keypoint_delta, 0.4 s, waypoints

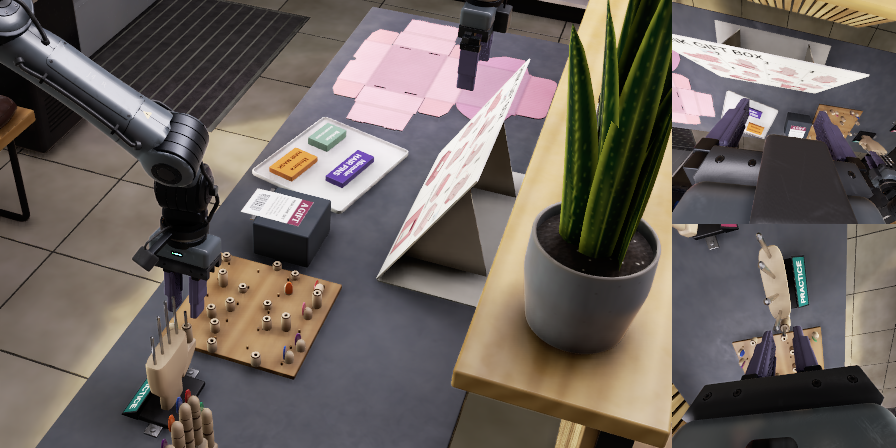R -197 1010 1038, -4 99 -12, -94 0 35, 27. L 253 786 1385, 0 100 0, -35 0 -94, 94. Base. Camera 1163, 2 63 77, 100 -3 0

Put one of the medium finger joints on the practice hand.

R524525543492495474492495474 L500500500 B500500500
